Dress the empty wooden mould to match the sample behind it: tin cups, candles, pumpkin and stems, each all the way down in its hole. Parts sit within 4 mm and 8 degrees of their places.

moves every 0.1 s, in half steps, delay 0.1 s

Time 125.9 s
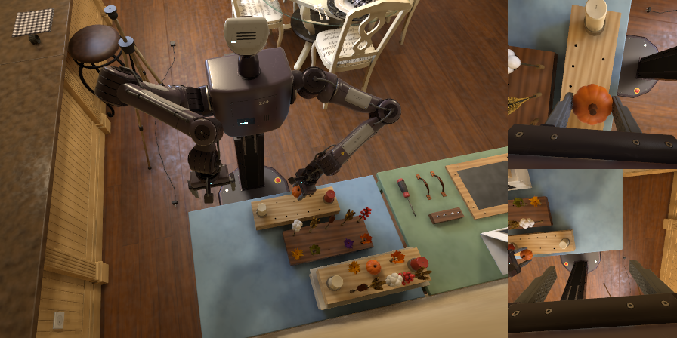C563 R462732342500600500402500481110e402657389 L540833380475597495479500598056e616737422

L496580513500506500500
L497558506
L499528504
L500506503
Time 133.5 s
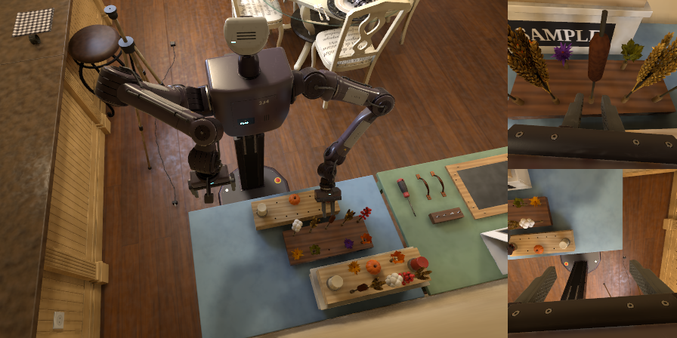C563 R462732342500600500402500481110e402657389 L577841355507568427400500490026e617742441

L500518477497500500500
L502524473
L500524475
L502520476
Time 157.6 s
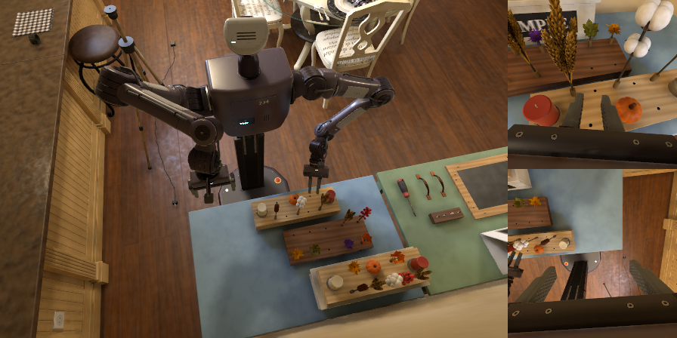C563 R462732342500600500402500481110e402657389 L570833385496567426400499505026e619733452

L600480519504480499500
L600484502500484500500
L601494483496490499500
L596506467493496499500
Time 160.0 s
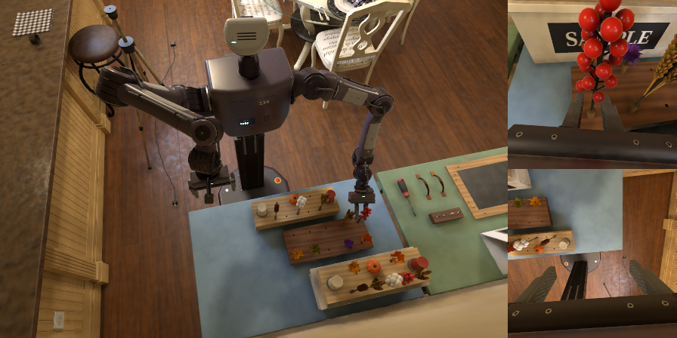C563 R462732342500600500402500481110e402657390 L617852354500557418400500501026e617744442

hold
L497496503500500500474
hold
hold
hold
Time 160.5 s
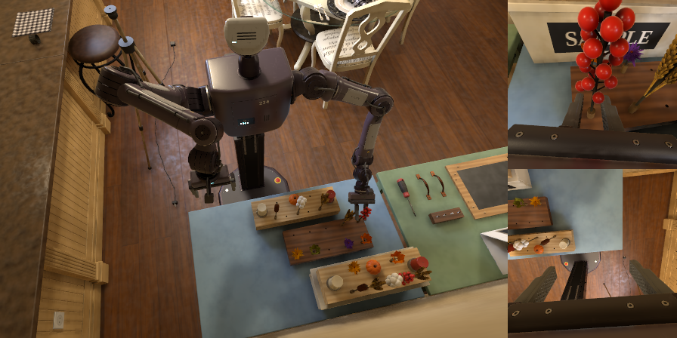C563 R462732342500600500402500481110e402657390 L617852354499557418400500501025e617743442

hold
hold
hold
hold
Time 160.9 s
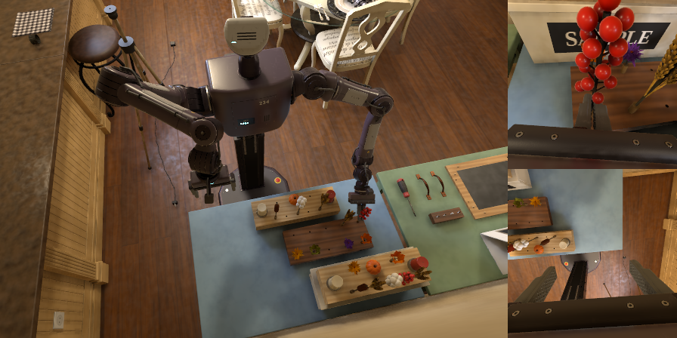C563 R462732342500600500402500481110e402657389 L617852354499557418400500501003e617743442

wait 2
L499480501
L499460501
L497450503
L494448508500502500500
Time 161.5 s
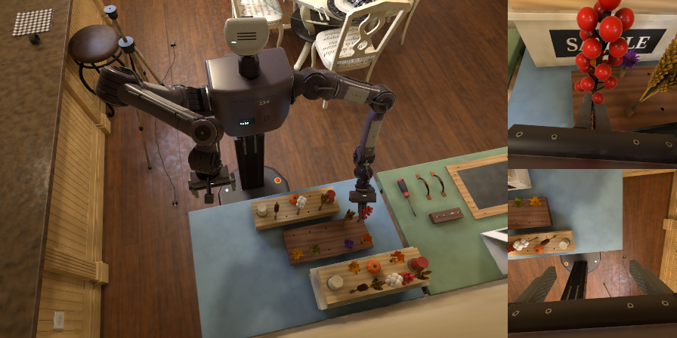C563 R462732342500600500402500481110e402657390 L617844354499557418400500501003e619738445

L487450532
L477454559500504500500
L465456576500506500500
L457458582
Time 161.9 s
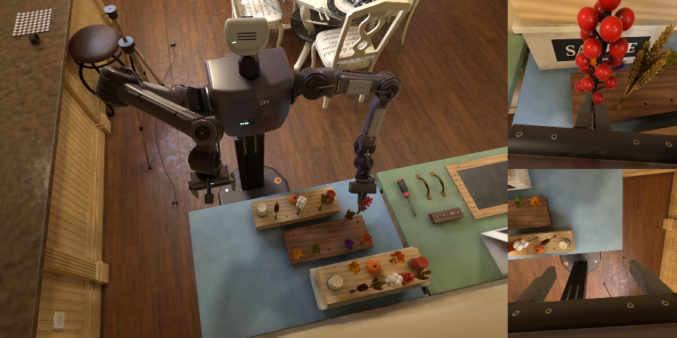C563 R462732342500600500402500481110e402657390 L611834367497558418400500504003e621726453

L447462583497504500500
L437464579
L430468571
L424472566500500500500
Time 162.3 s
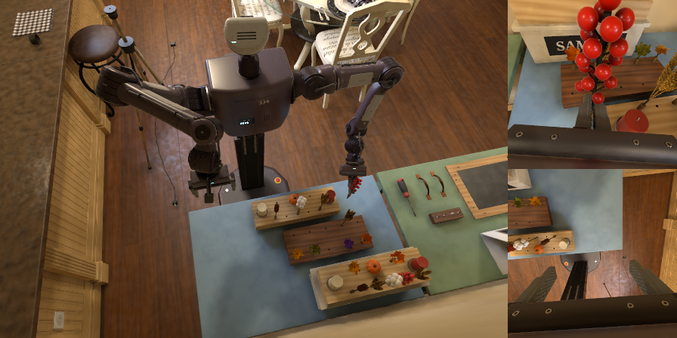C563 R462732342500600500402500481110e402657389 L600827382496557418400500505003e620718458

L416476557500498500500
L408480546
L402488529500494500500
L401494510500492500500
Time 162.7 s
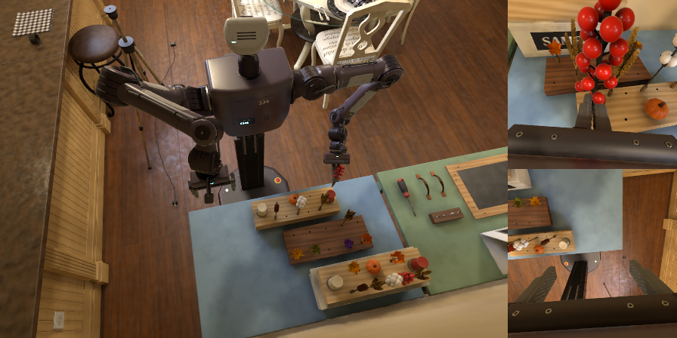C563 R462732342500600500402500481110e402657389 L578823393499557418400500501003e620721458

L403502486500492500500
L408510464500490500500e485604462
L424518440500490500500
L444522423500492500500
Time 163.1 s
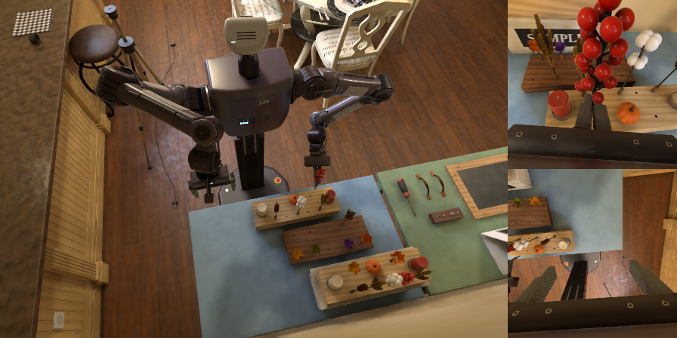C563 R462732342500600500402500481110e402658389 L561825385504557418400500495003e617742450

L467528415500494500500
L484532415500496500500
L498530435
L505526462
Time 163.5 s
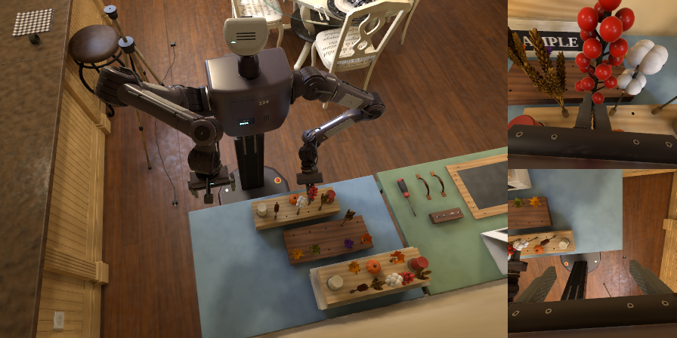C563 R462732341500600500402500481110e402657389 L557833366507557418400500492003e613753442

L503514483
L501502496
hold
hold
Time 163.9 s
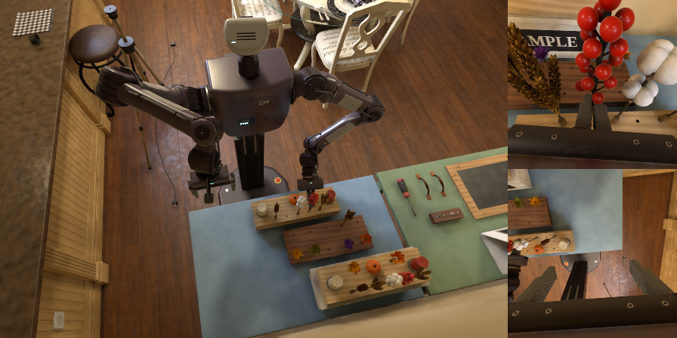C563 R462732342500600500402500481110e402657390 L557834365507557418400500492003e612753441

L497506503
L497514503499498501500
L499518501
L499518501
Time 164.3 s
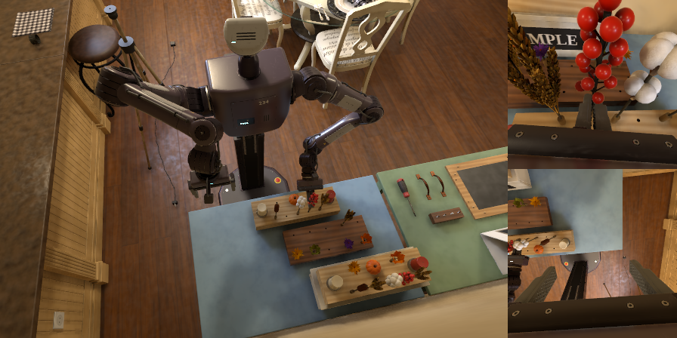C563 R462732342500600500402500481110e402658389 L557837365507557418400499491003e611755441

L499522504
L499528504
L499530501e489516486
L499528501
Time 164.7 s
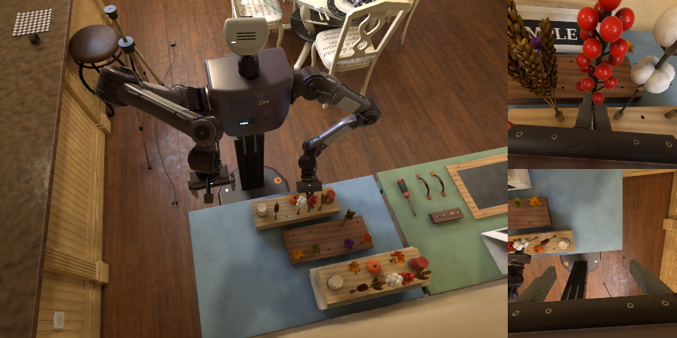C563 R462732342500600500402500481110e402658389 L557843365507557418400499491003e609758439

L499516501
hold
hold
L499498501499500499518
hold
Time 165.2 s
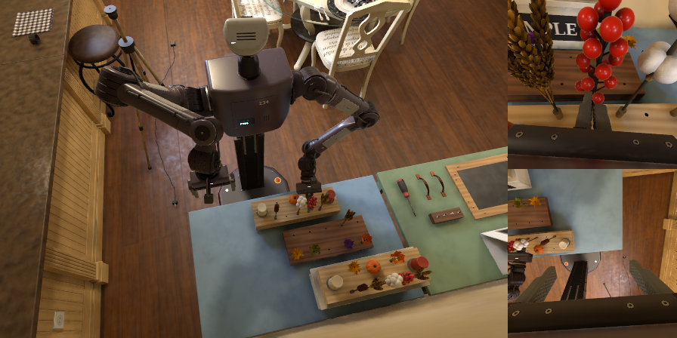C563 R462732342500600500402500481110e402658390 L557845365507557418400500491003e608759438

hold
hold
hold
hold
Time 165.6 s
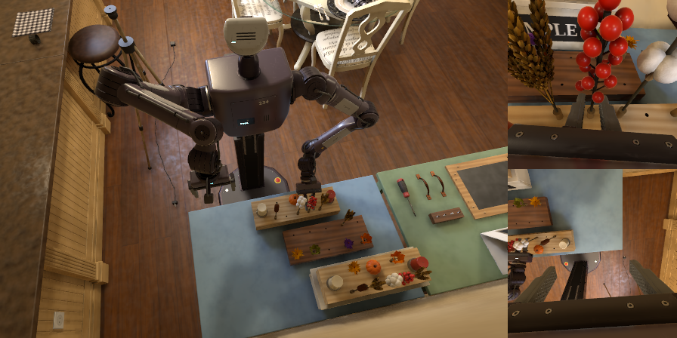C563 R462732342500600500402500481110e402658389 L557845365507557418400500491021e608759438

hold
hold
hold
hold
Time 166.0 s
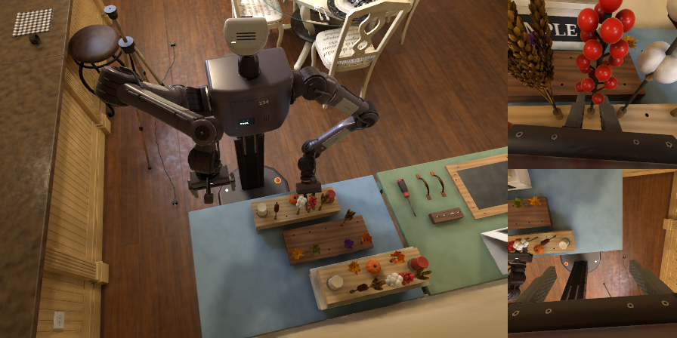C563 R462732342500600500402500481110e402658389 L557845365507557418400500491021e608759438

hold
hold
hold
hold
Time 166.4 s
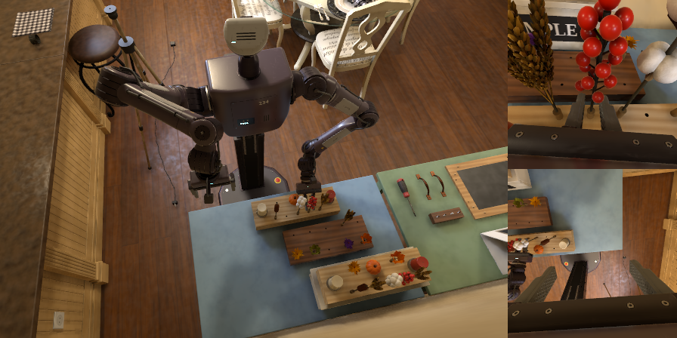C563 R462732342500600500402500481110e402658389 L557845365507557418400500491021e608759438

hold
hold
hold
hold
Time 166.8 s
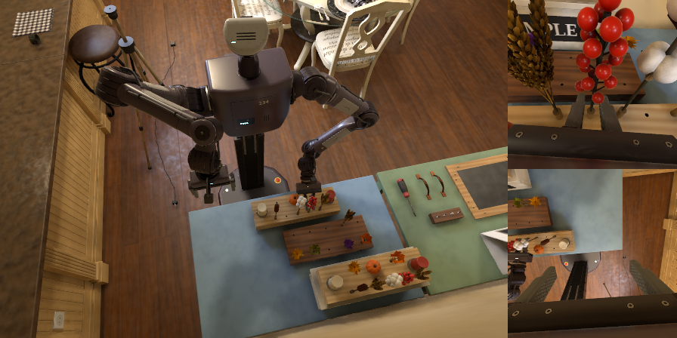C563 R462732342500600500402500481110e402658389 L557845365507557418400500491021e608759438

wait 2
L497486520
L497474540500500500507
L498466549
L507460552500502500500
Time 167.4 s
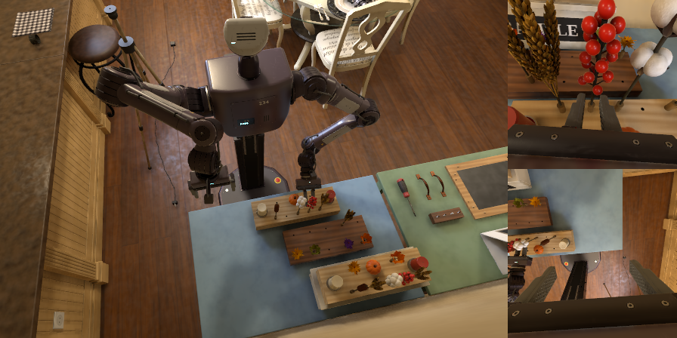C563 R462732342500600500402500481110e402658390 L557841371507557418400500491021e610757442

L533460554499502499500
L563460550
L583462545497502500500
L594466536497504500500
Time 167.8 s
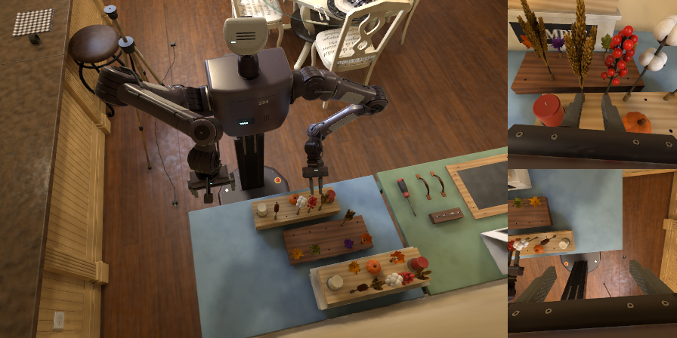C563 R462732342500600500402500481110e402658389 L572831383506556417400500493028e617742450

L599472521497508500500
L600482502497514500500
L596496478499518501500
L591510458500520500500
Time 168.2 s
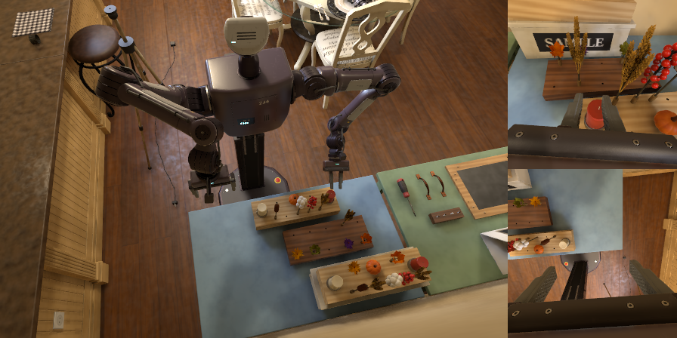C563 R462732342500600500402500481110e402658389 L594829381496555416400500504028e621723456

L580522441499520499500
L569532430497518500500
L557540424497518500500
L550546420497518500500
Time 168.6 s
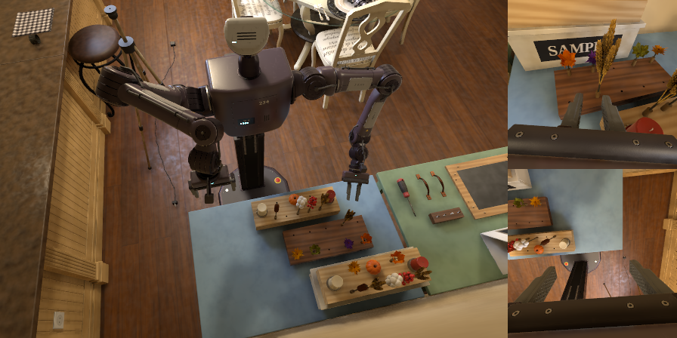C563 R462732342500600500402500481110e402658389 L609837365484553417402500519028e620728452

L543550418494514500500e488572442
L539552420494512500500e479578433
L536554420494512500500
L532554421494510500500
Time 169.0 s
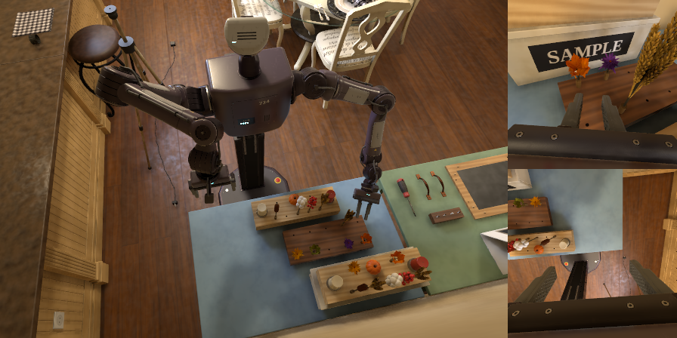C563 R462732342500600500402500481110e402657389 L618850346474549417404499529028e616746438

L520544438496508499500
L512532458497504500500
L504516482
L500502497499500499500
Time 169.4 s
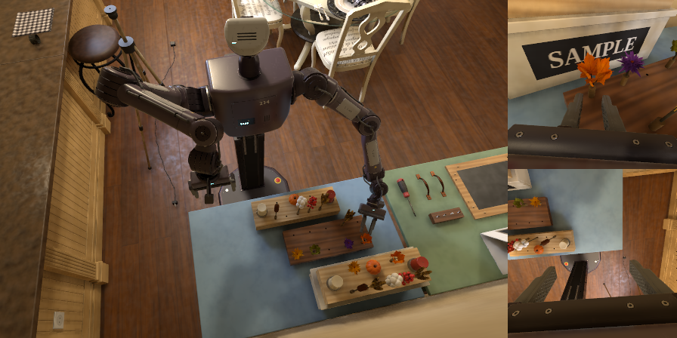C563 R462732342500600500402500481110e402657390 L620856338471547417405499532028e606760429

hold
hold
hold
L497498500
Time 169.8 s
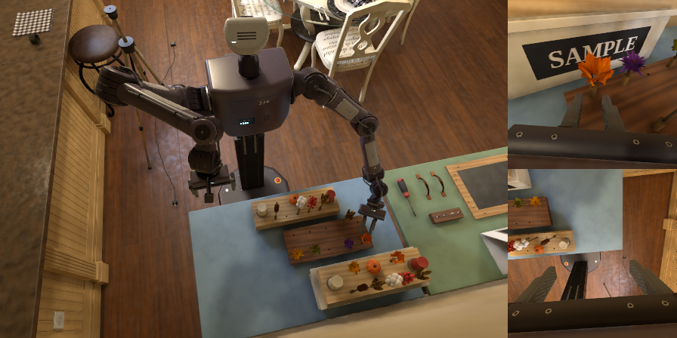C563 R462732342500600500402500481110e402657389 L620856338472547416405500532028e606760429

hold
L494496500
hold
hold
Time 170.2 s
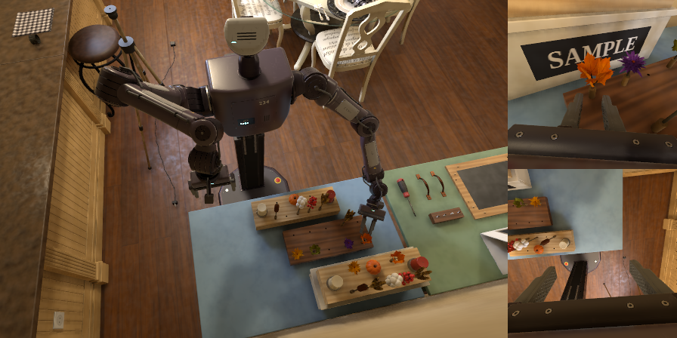C563 R462732342500600500402500481110e402657389 L620856338472547416405500532028e606760429

hold
hold
L494504491
L492510480
L486514472
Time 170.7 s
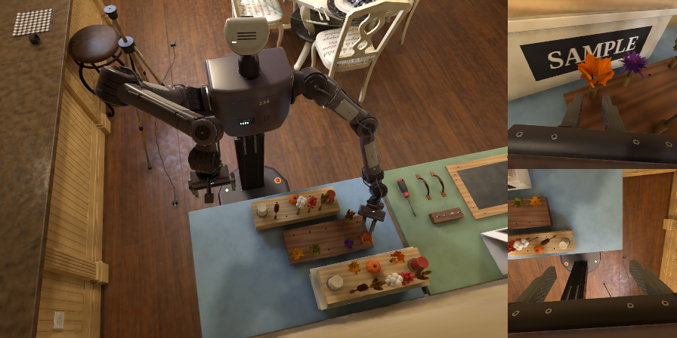C563 R462732342500600500402500481110e402657389 L619858335472547416405500532028e604762427

L486516469
L486514472
L490510479e472520477
L494504489e485510487
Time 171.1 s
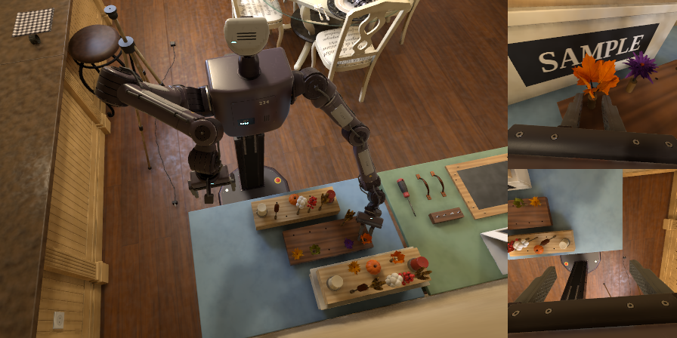C563 R462732342500600500402500481110e402657390 L617861329471547416405500532028e597768421

Le493504493
hold
L496496501500500500480
hold
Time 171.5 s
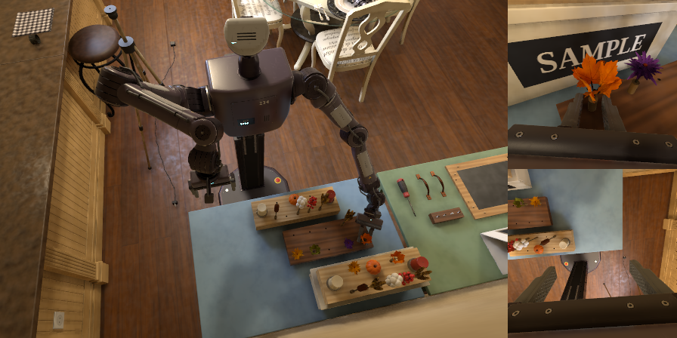C563 R462732342500600500402500481110e402657390 L617861329472547416405500532028e596768421

hold
hold
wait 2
L499496501500500500495
hold
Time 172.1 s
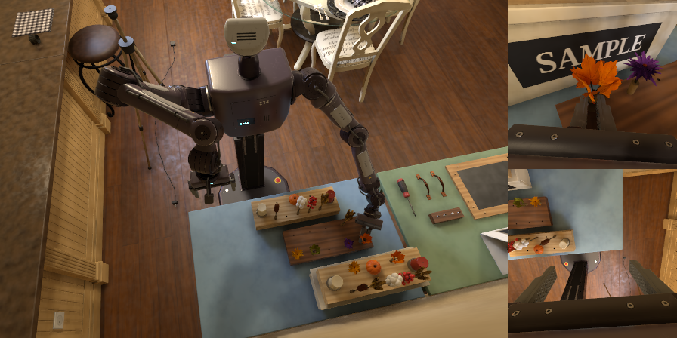C563 R462732342500600500402500481110e402657390 L617861329472547416405500532012e596768421

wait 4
L497496503
hold
hold
L497478503
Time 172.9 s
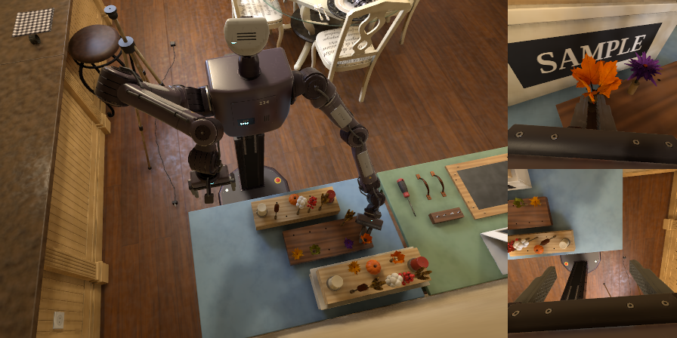C563 R462732342500600500402500481110e402657390 L617861328471547417405500532012e596768421

L497458503
L499448504500500500500
L497448511500498500500
L494460540500494500500
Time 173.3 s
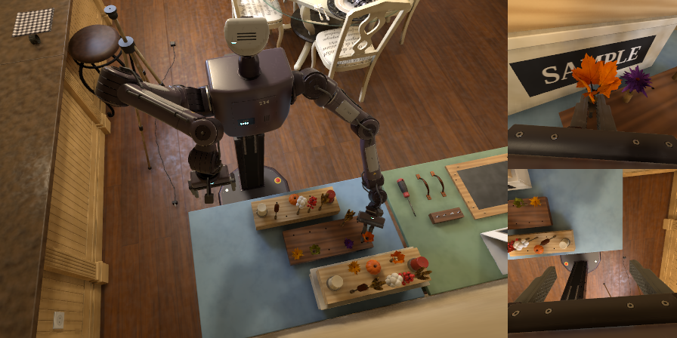C563 R462732342500600500402500481110e402657390 L617851329473547416405500531012e608756427

L492474569500488500500
L489478589500486500500
L486476600500486500500
L484472603499488501500
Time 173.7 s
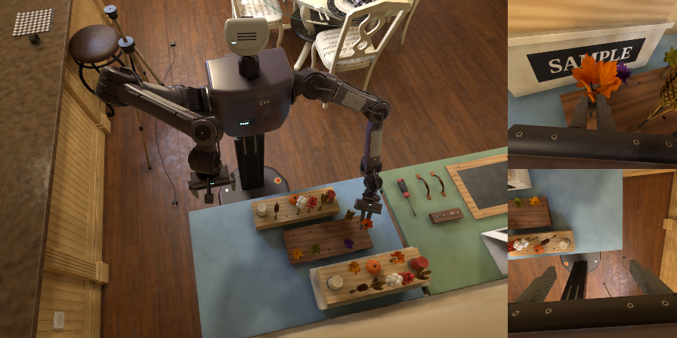C563 R462732342500600500402500481110e402657390 L615846351483548414402500520012e616745440

L479470602497492500500
L474468599
L468466596500498500500
L460464593500500500500
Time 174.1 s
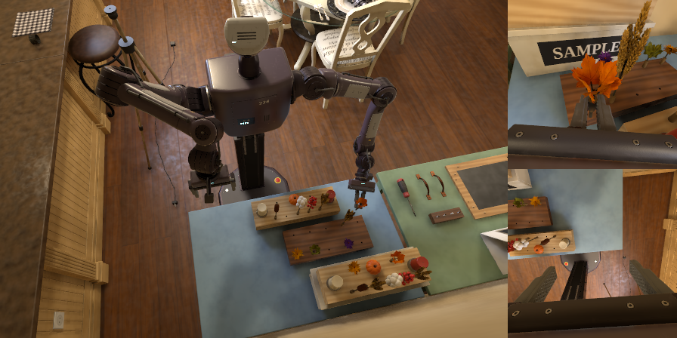C563 R462732342500600500402500481110e402657389 L610839372486548413401500516012e619734451

L450462589499504501500
L437464581499508501500
L423468570499512501500
L408478551499514501500
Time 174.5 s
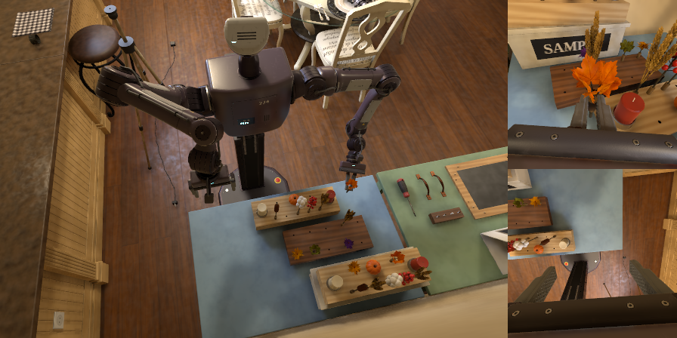C563 R462732342500600500402500481110e402657389 L595831389480548414403500522012e620725456

L396490532500514500500
L394508512500514500500
L393522493500512500500
L400536481500508500500e490566476
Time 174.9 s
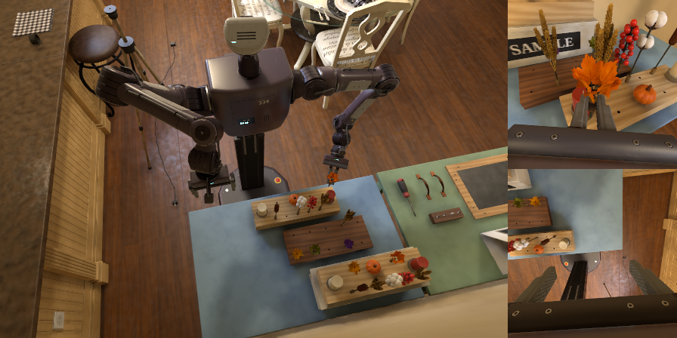C563 R462732342500600500402500481110e402657389 L572834390473548416405500531012e620731455

L413544474500506500500e486572469
L437542475
L459536484
L480520494
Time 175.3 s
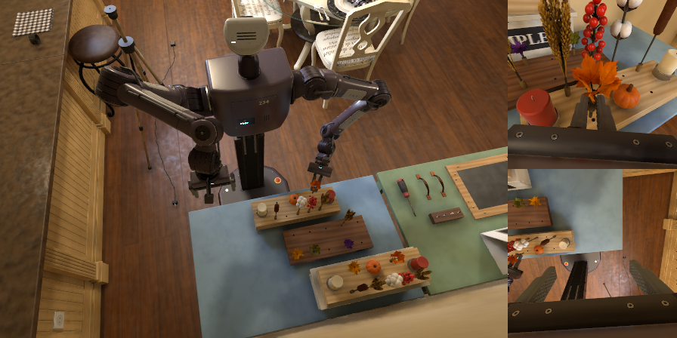C563 R462732342500600500402500481110e402657389 L560843386471547417406500533012e616745450

hold
hold
hold
hold
hold
